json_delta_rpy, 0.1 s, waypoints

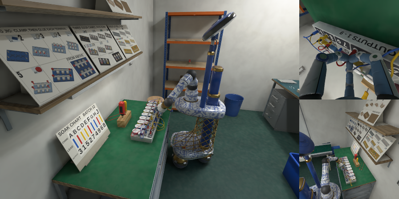R 351 353 71, 44 -57 -69, 52 79 -32, 1, tips 0 -8 133, 6 3 130, -8 6 134. Base. Camera 79 1663 837, 24 -87 -43, -96 -27 0

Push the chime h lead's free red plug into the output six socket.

{"arm": {"position": {"x": 0.3, "y": 0.2, "z": -7.0}, "rotation": {"roll": 0.0, "pitch": 0.1, "yaw": 0.0}, "grip": 0.00, "thumb": {"thumb_x": 0.0, "thumb_y": 8.1, "thumb_z": -6.0}, "index": {"index_x": -4.7, "index_y": -2.9, "index_z": -3.5}, "middle": {"middle_x": 10.5, "middle_y": -7.7, "middle_z": -8.9}}, "base": {"forward": -0.1, "left": 0.0, "turn_left": 0.0}}
